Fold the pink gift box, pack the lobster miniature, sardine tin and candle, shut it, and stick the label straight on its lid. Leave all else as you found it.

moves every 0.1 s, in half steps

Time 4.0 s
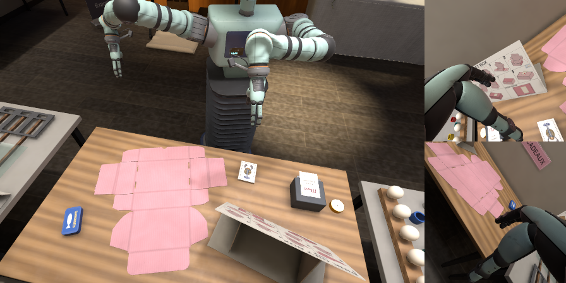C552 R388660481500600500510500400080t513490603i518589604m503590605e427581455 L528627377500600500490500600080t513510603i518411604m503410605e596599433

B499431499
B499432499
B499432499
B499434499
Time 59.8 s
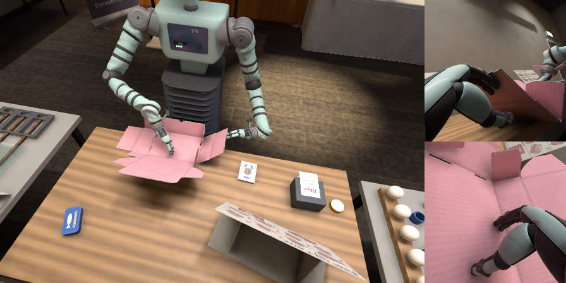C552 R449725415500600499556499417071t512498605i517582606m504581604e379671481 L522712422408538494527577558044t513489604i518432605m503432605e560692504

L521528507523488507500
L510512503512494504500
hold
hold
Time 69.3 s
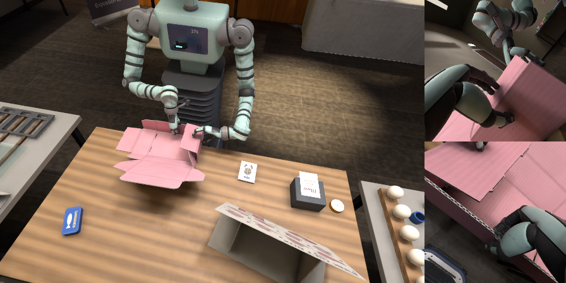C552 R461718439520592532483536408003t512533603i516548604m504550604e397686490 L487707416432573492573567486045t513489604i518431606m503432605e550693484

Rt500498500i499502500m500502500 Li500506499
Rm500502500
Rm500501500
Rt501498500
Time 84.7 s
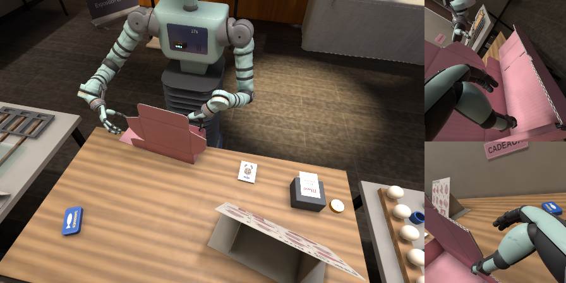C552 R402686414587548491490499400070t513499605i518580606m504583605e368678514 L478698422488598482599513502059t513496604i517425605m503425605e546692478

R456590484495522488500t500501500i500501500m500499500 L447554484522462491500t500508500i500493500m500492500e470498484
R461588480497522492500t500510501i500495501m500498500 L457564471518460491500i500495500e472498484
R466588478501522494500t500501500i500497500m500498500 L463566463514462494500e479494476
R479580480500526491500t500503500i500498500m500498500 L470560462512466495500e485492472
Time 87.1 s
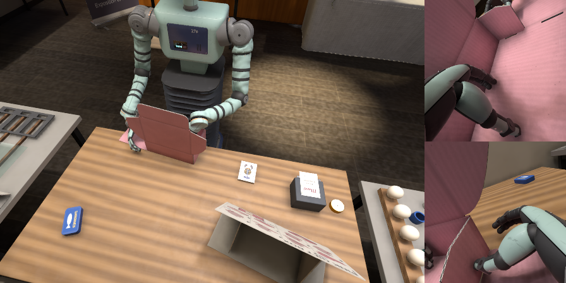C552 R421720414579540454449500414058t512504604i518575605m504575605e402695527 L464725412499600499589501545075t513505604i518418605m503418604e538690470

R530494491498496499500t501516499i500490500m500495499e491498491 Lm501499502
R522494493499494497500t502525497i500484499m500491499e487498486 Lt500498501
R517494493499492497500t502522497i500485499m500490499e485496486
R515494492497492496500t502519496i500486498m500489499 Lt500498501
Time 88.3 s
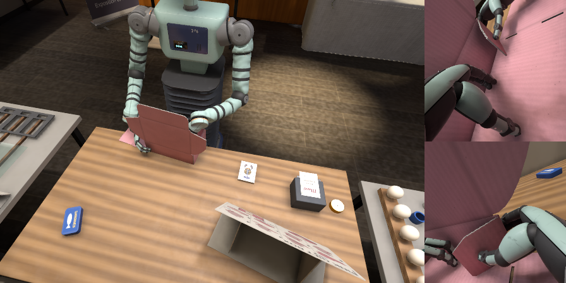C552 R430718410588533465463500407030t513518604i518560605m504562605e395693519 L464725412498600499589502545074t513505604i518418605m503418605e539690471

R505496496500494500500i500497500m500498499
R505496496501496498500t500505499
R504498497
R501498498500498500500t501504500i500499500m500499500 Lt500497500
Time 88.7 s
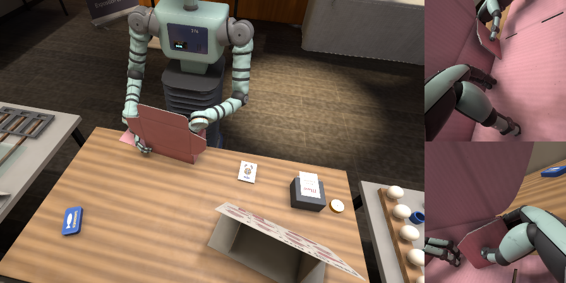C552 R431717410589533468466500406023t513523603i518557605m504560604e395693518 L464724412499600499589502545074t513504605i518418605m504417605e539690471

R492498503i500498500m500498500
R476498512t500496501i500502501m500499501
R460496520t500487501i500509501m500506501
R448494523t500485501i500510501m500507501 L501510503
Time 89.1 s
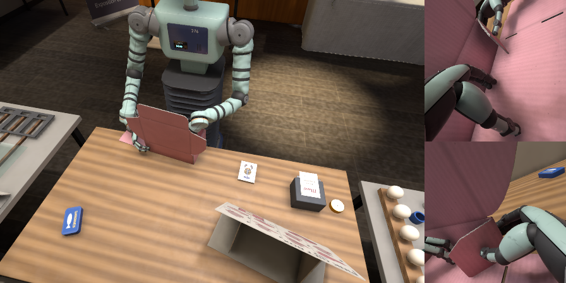C552 R426717412589533468466500406028t513519604i518559605m504560605e392692520 L465725412499600499589502545074t513504604i518418605m504417605e539690471

R442494524t500490500i500505500m500504500
R441492523t500494500i500506500m500506500 Lt500497501m500499501
R455492517t500494500i500509500m500509500
R479496510
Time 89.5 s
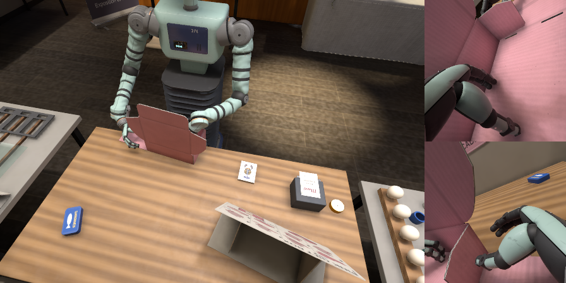C552 R415716417589533468466500406048t513508605i518569606m504569605e386690524 L464724412499600499589502545074t512504604i518418605m503417605e539690471

hold
hold
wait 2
Lm501499501
R501500498
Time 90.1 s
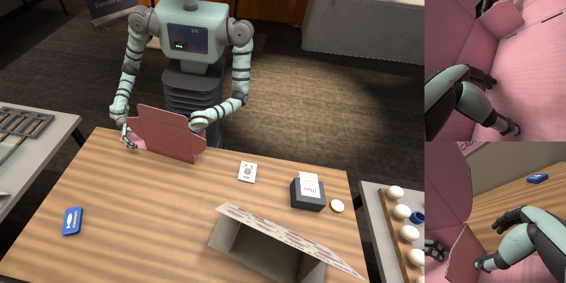C552 R414716418589533468466500406056t513505605i518574606m504574605e386690525 L464724412499600499589502545074t512504605i518418605m503417605e539690471

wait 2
Lt501497500
hold
R496498507
R479498541506500501500
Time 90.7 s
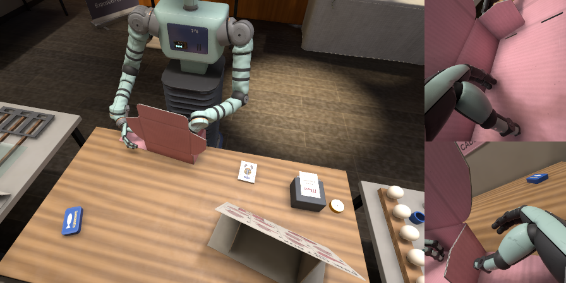C552 R414716418589533468466500406056t513505605i518574606m504574605e386690525 L464725412499600499589502545074t513504604i518418605m503417605e539690471

R461498579511502501500t500499500i500501500m500501500 Lt501497501
R466494606507502508500
R480486618500504513500m500501500
R497484620494506512500
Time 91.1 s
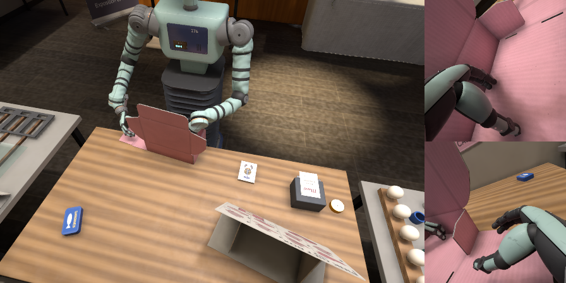C552 R407716439586540468464502407058t513504605i518574606m504574605e382685546 L464724412499600499589502545074t513504604i518418605m503417605e539690471

R508488619491508509500t500499500i500501500m500501500 Lm501498501
R518494617493508496500e574474614
R528500611496506487500e585474598
R542506585498506486500e582478572
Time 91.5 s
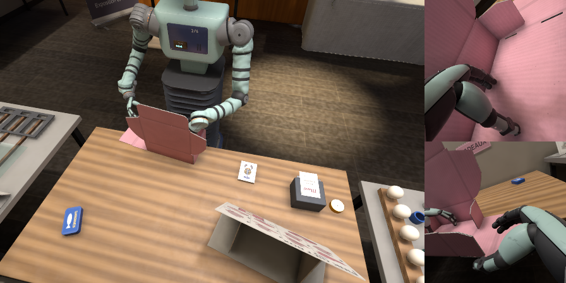C552 R411714464584538461458498409059t513503605i518575606m504575605e396678571 L465724412499600499589502545074t513504605i518418605m503417605e539690471

R549508552500508491500
R533504524
R511500505
hold
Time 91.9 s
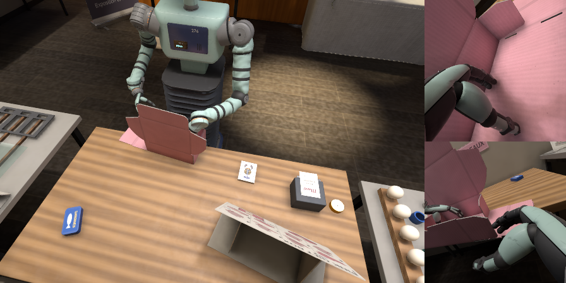C552 R418716472584535458455500411059t513503605i518575606m504575605e406676577 L465724412499600499589502545073t513503605i518418605m503416605e539690470

Lm502500500
hold
Lt501498500m502500501
R512500495
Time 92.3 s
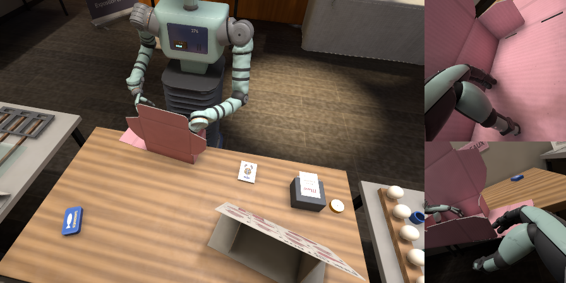C552 R418716472584535458455500411059t513503605i518575606m504575605e405676577 L465725412499600499589501545074t513504605i518418605m504417605e539690470

R533504488 Lt501498500
R544506480
R541506474 Lt501498501m501500501
R525506465
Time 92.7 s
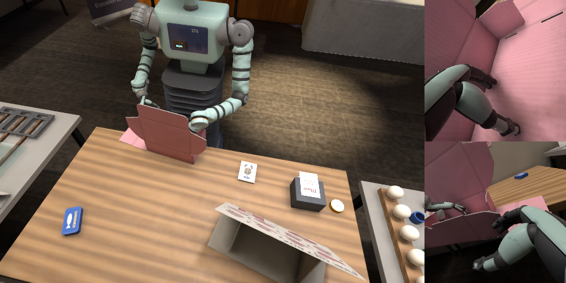C552 R426717468584534458455500411059t513503605i518575606m504575605e409679574 L465725412499600499589502545074t513504604i518418605m504417605e539690471

R505506455
R495506448500494500500
R499502445501484503500 Lt501499500
R509500448504474506500m500501500
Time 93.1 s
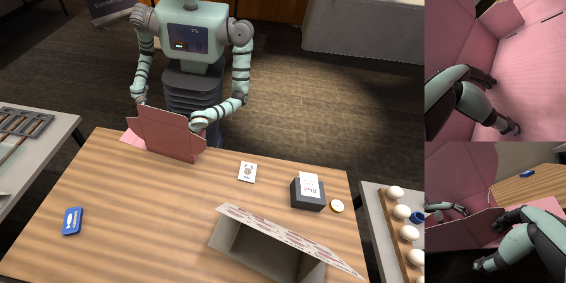C552 R426719457586535463460500408059t513503605i518574606m504575605e402684564 L465724412499600499589501545074t513503605i518418605m503417605e539690470

R519498454503470508500
R526496462503470508500t500501500m500499500
R530496473502474505500t500507500i500496500m500497500 Lm501500501
R533496479501482503500t501514500i500492500m500494500
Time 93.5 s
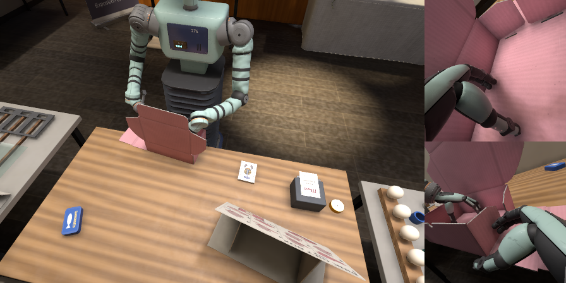C552 R432719449590540482481500402057t513505605i518574606m504574605e391687551 L464725412499600499589502545074t513504604i518418605m503417605e539690471

R535496484t501523497i500485499m500491499e506512476
R530494491t501520497i500485499m500491499e516510490
R523494494499502497500t499493500i500502500m499500500
R518496496499504497500t499488501i500505500m500501501
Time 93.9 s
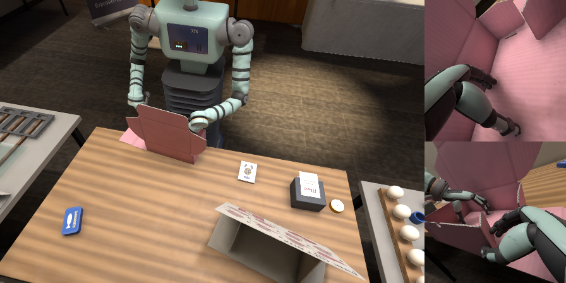C552 R438718447591539485484500401029t513522603i517562605m503566605e393689548 L464725412499600499589502545074t513504604i518418605m503417605e539690471

R515496497500504496500t499487501i501507500
R514496498500506496500t500498500i501500500m500497500
R513496500499506497500t500502500i501498500
R512496499499506497500t500505500i500501500m500495500
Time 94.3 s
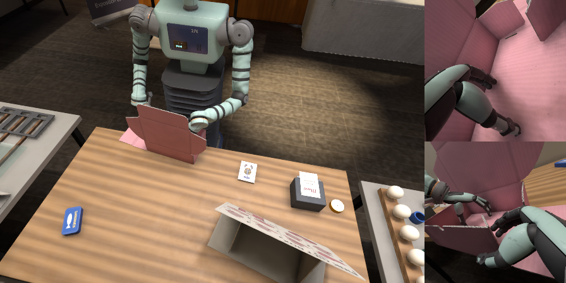C552 R440718446591537482480500402042t512512604i518568605m503566605e396690549 L464725412499600499589502545074t513504604i518418605m503417605e539690471

R512496499498508495500t501507500i500497500m500499500
R512496499498508495500t501506499i499496499
R509496500499506497500t500506499i500494499m500498499
R506498501501506498500t500505499i500494499m500497499
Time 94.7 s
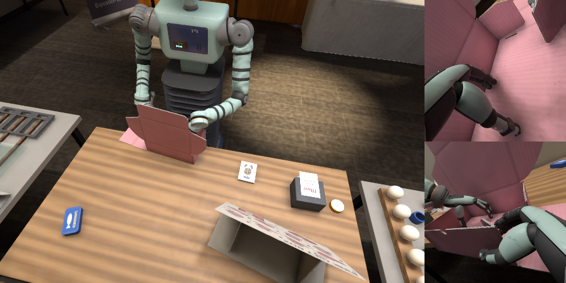C552 R443717446591534476475500403033t513519604i518565605m503564605e401691550 L464725412499600499589502545074t513504604i518418605m503417605e539690471

R506498501501506498500
R507496499498504499500t500503500i500496500m500498500
R507496499498504499500m500498500
R506498501500504500500t500502500i500497500m500498500
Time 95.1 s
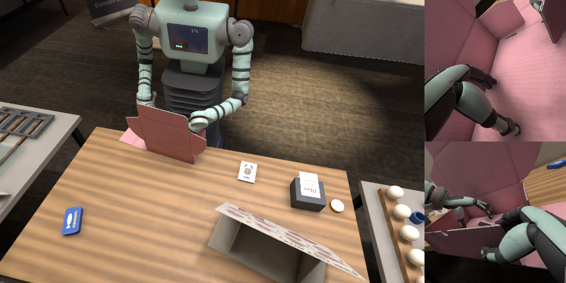C552 R444717446590533472471500404025t513523603i518561605m503561605e403691551 L464725412499600499589502545074t513504604i518418605m503417605e539690471

Rt500502500i500497500m500498500
R490498502t500502500i500497500m500498500
R471498503t499495501i500500501m500500501
R455496508t499488501i500507501m500507501 Lm501500502
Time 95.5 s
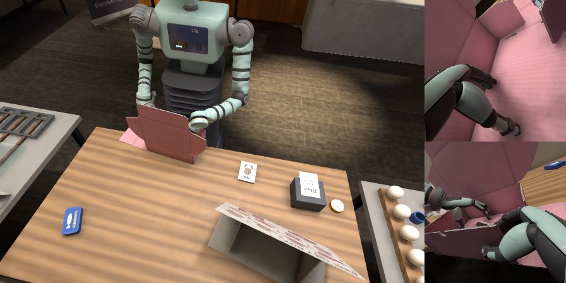C552 R442717446590533471470500405022t513524604i518559605m503559605e402690552 L464725412499600499589502545074t513504604i518418605m503417605e539690470

R446494513i500509501e471488512
R442494513t500494500i500506500m500504500
R439492514t500493500i500506500m500506500
R452494511t500491500i500507499m500509500
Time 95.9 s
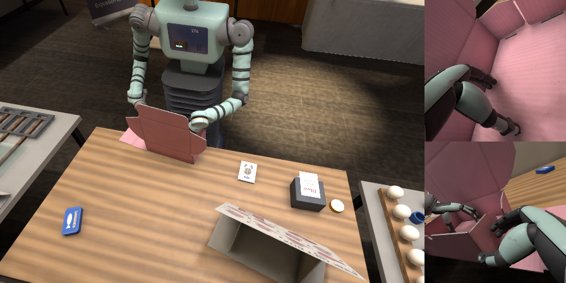C552 R429716449590533472470500405041t512513604i518568606m503566605e395687555 L465724412498600498589502545074t513504605i518418605m503417606e539690471

R476496503
hold
Ri500501500 Lm502500500
hold
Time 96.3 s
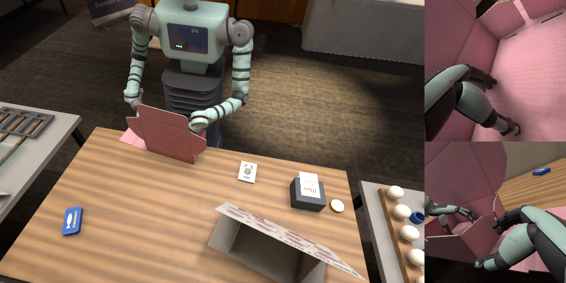C552 R426715450590533471470500405055t512506605i518573605m503574605e393686556 L465724412498600498589502545074t513504605i518418605m503417606e539690471

R501498503498502499500i500499500m500499500
R493500526495512497500
R483504554490526497500t500502500i500498500m500498500 Lt500498501
R467514573488528501500t501504500i500497500 Lm501499501
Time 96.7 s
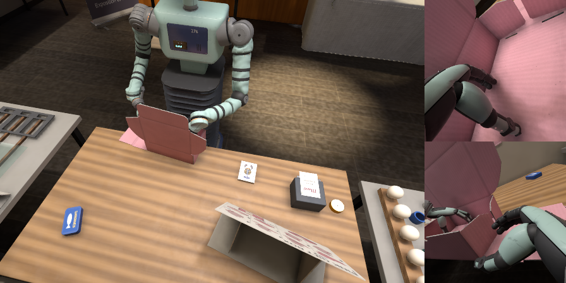C552 R424716456587531462461497408054t512506604i518572605m503573605e402685563 L464725412499600499589502545074t513505604i518418605m504418605e539690471

R456522576489522503500t500501500i500498500
R452532567488512510500t500503500i500497500m500499500e544482536
R451542556486504513500t501510499i500493500m500496499e522494514 Lt500499500
R452550541483502516500t500503500i500498500m500496500e520508492 Lm501500501
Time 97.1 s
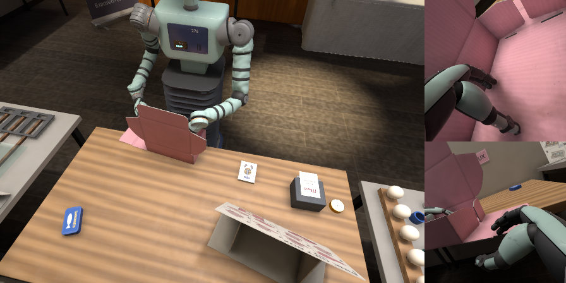C552 R414723470580532450452485414047t513510604i518568605m503571605e413681572 L465724412499600499589501545073t513503605i518418605m503417605e538690470

R459554528482502518500t500506500i500495500m500497500e516518477
R463544506486494518500t500498500i500501500 Lt500499499
R468532484494484515500t500498500
R478518482499486511500
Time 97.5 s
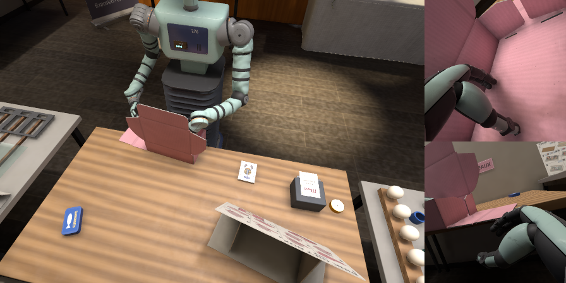C552 R406733473579536450459471414042t513513604i518566605m503568605e410686565 L465724412499600499589502545074t513504604i518418605m503417605e539690470

hold
Lt500499500m501500501
hold
R501498498 Lt500499501
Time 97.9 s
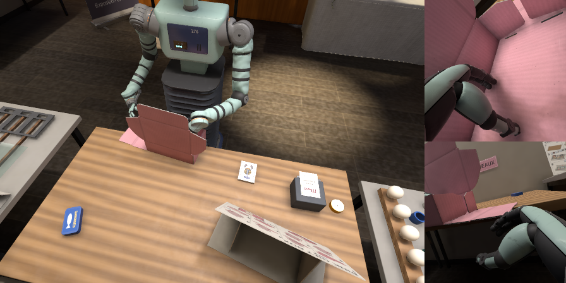C552 R404734472579538452461470413043t513511604i518567605m503568605e409686564 L465725412499600499589502545074t513504604i518418605m503417605e539690471

R498510490
R494526481
R490522468
R485508454
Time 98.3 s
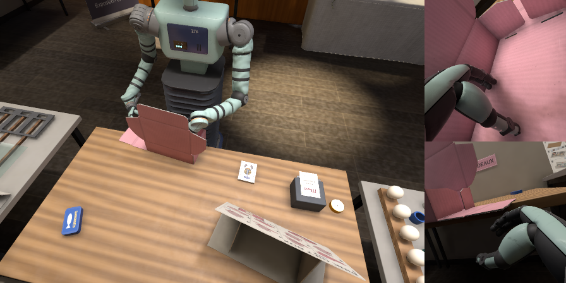C552 R403738468579538452461470413043t513511604i518567605m503568605e407689559 L464724412499600499589502545074t513504605i518418605m503417605e539690470

R485498447
R485496447
R485496447
R484494449 Lm502500501
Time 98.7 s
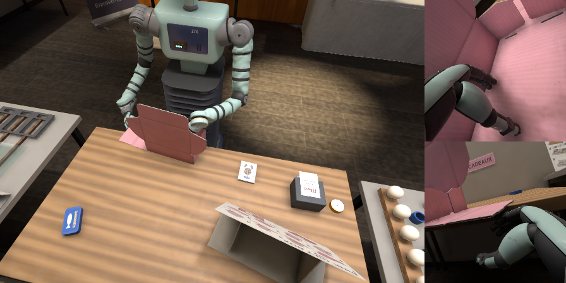C552 R399738457579538452461470413043t513511604i518567605m503568605e403691550 L464724412499600499589502545074t513504605i518418605m503417605e539690470

R487474464493498505500
R493450483484494510500 Lt500499500
R497440492475492514500 Lt500499500
R503440495469490516500
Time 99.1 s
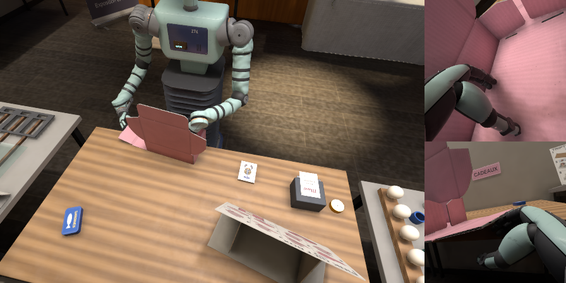C552 R397730451578538451467458415043t513511604i518567605m503568605e401692548 L464725412499600499589502545074t513504605i518418605m504417605e539690471

R510444498468488518500
R517446502468488518500i500501500
R521448504468488518500 Lt499500500
R523452503468488518500
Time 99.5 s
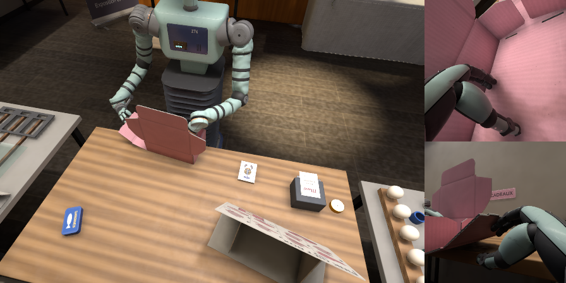C552 R400718451577537449482436426044t513511604i517567605m503568605e402692548 L464725412499600499589502545074t513504604i518418605m504418605e539690471

R525454499470488518500
R526456498471486521500
R530460495475484523500
R530464493477484527500i501501501 Lm501499501
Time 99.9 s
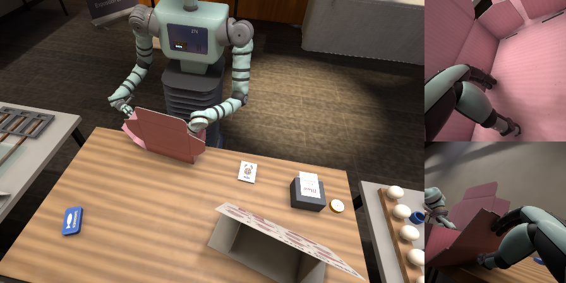C552 R406709451576539449501420440044t513511604i517567605m503568605e402692547 L464725412499600499589502545074t513504604i518418605m504418605e539690471

R530466493479484527500
R531468491481484528500
R533470488481484528500i501501500 Lt500499500
R535474484479484527500
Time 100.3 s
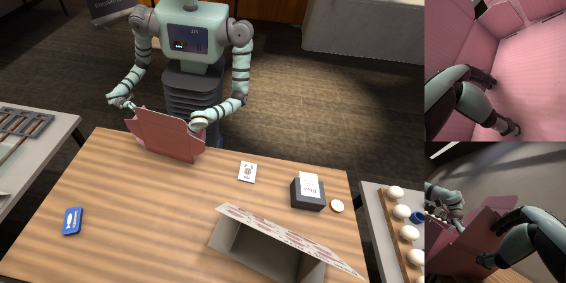C552 R412703449573548451526415454044t513511604i518567606m503568605e400692544 L464725412499600499589502545074t513504604i518418605m504418605e539690471

R536476483479484527500
R537478481481486528500
R537480481481486528500
R538482479482484527500
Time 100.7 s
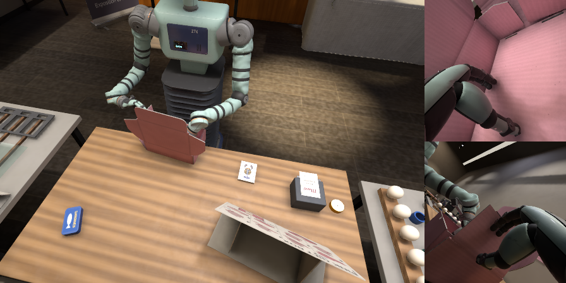C552 R420699445567556451548417471044t513511604i518567606m503568605e398693539 L464725412499600499589502545074t513504604i518418605m504418605e539690471

R541490476488484519500i500501499 Lm501498501
R543500473497486510500
R543514473502490505500 Lm501498502
R538526475503496504500t500499500i499502500
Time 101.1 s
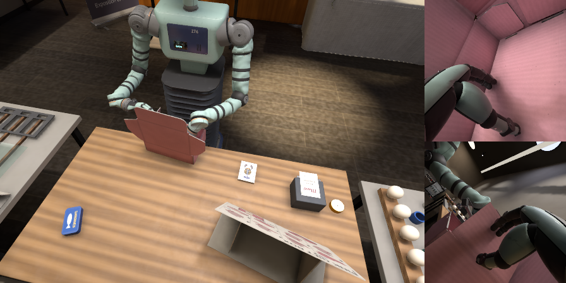C552 R429699439566561456559422480044t513511604i518568605m503568605e398694531 L464724412499600499589502545074t513504604i518418605m504417605e539690471

R525530473504500513500
R512526468508502524500m500501500 Lt500499501
R505524464508504529500t500499500 Lt500499501
R501526467504506527500t500498500i500500501m500502500 Lm501499500
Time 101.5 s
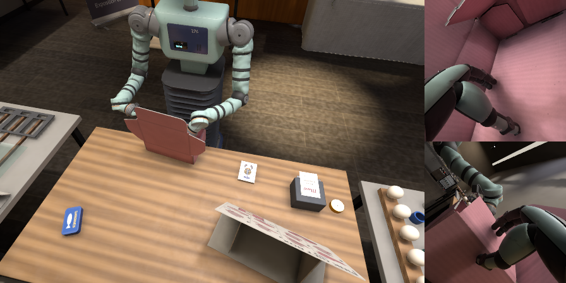C552 R432706433556571458569432477047t513510604i518571605m503568605e398694525 L464724412498600498589502545073t513503605i518418605m503417606e539690471

R504526475502506530500 Lt500499500
R509524482502506535500t500500501i500498500m500499500 Li500502501m500498500
R509522487503506538500t500504500 Lt500493501i500505501m500501500
R505522489505506539500t500509500i500495500m500497500 Lt500488501i500508501m500503500
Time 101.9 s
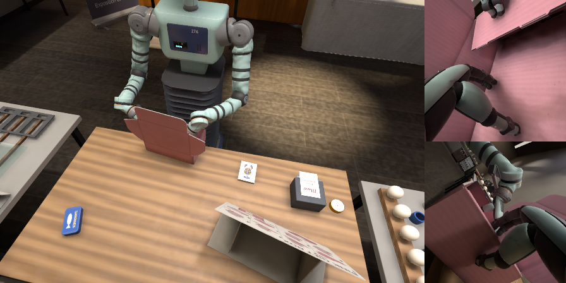C552 R432712428535583458583451472048t513510605i518571605m503569605e398694522 L464724412499600499589502545072t513504605i518419606m503417605e539690471

R503520490505504539500e506498488 Lt500490501
R503520490506502537500i500495500m500497499e508500484 Lt500492501i500503500m500503500
R503522490506502537500t500505499i500494499m500497499e506500480 Lt500495500i500501500
R500524491507502535500t500505499i500494500m500497500e505500482 Lt501497500i500499500m500501500
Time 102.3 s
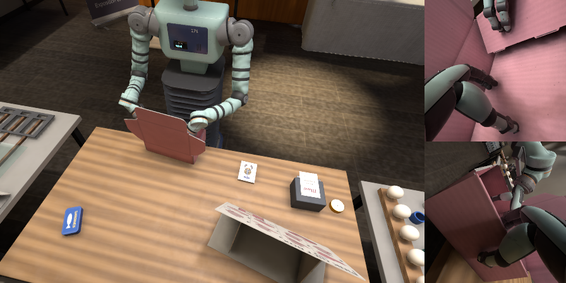C552 R432717426510592461592477469040t512515605i518568605m503566604e399694519 L464724412500600499589501545068t512501605i517422606m503418605e538690470

R497522492505500530500t501506499i500494500m500497500e507500486 Lt501499500i500498500
R497520492502500523500t501507499i500494500m500496500 Li500497500m500500501
R496514495499502515500t501508499i500494499 Lt500500501
R495504497498502508500t500509499i500493499m500497500 Lt500501500
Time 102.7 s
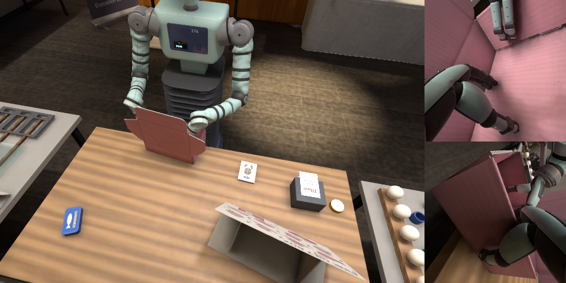C552 R431721425493592463594494468031t513519604i518564605m503563605e401694516 L464724412499600499590501544069t512501605i517420606m503418605e538690470

R495498497498502504500t500509498i500493499m500496499
R495498497496504503500t500509498i500492499
R495496497496504503500t500509498i499492499m500496500
R493496496496502503500t500510498i499491499m500495500 Li500499500
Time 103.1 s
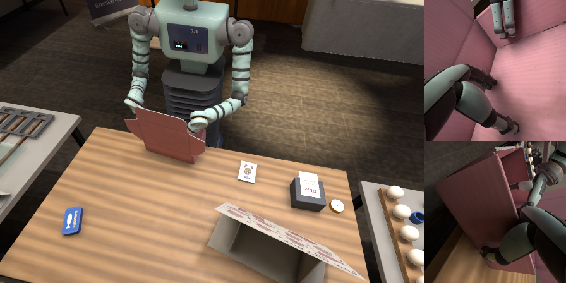C552 R429721425490592461594496466024t514524603i518561605m503561604e401695517 L464724412499600499590501545070t512501605i517419606m503418605e538690470

R493496496496502503500t499510498i499490498m500494499 Lt500501500
R493496496496504503500t499512497i499488497m500493498
R491496495496504503500t499513496i499487497m500492498 Lt500502500
R490496497496504503500t500513496 Lm501500500
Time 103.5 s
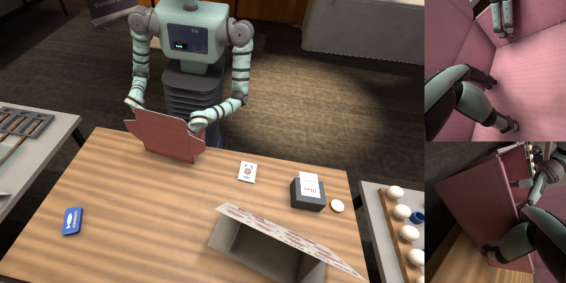C552 R428721424488590459593496464022t513526604i518560605m503560605e401695518 L464724412499600499589501545069t513500605i517418606m503417605e538690470

R492496498t500514496i500486497m500491498
Rt500515495i500485496m500490497
Rt501516494 Lt499499500i500502500m501502501
Rt501517494i499484496 Lt499497500i500503500m501503501
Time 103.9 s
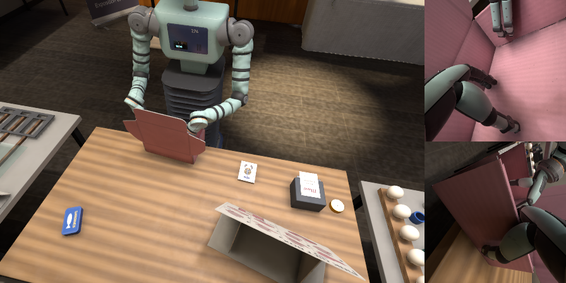C552 R428721424487590458593497463021t513526604i518560605m503559605e401695518 L464724412500600500589500545071t514501605i517419606m503416605e538690470

Rt501518493i499484495
Rt501519493i499483495m501490496 Lt499498500i500501500
Lt499499500i500499500m500503501
Rt501520492i499483495m500490496 Lt499500500
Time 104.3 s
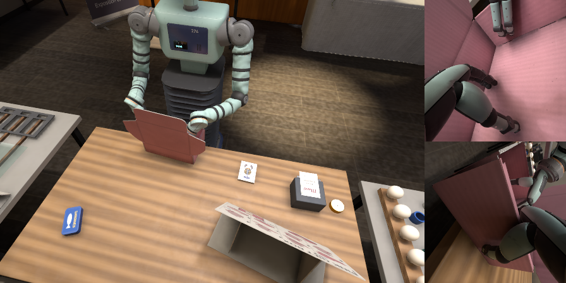C552 R428721424487590458593497463018t513527603i518557605m504558604e401695518 L464724412500600500589501545070t514501605i517420606m503416605e538690470

Rt501522491i499482495m500489497 Lm500502501
Rt501523490i498483494m500489496 Lt499501500i500499500
Rt501524490i498484494m500490497
Rt501519493i499488496
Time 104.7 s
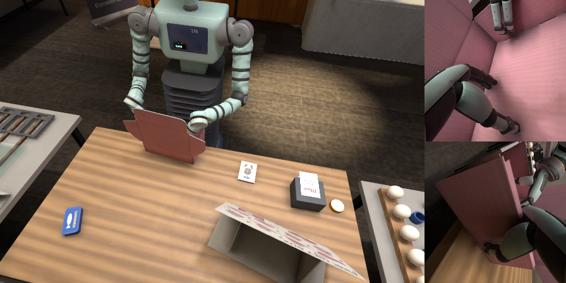C552 R427721424486590459593497463007t513531603i517550603m504551603e401695519 L464724412499600499589501545071t513502605i517419606m502417605e538690470

Rt501520491i500490496m500493498
Rt502522489i500489496m500494498
Rt502525487i500488495m500493497
Rt502526486i500487494m501492496 Lt500501500
Rt502528485i499485493m501490496
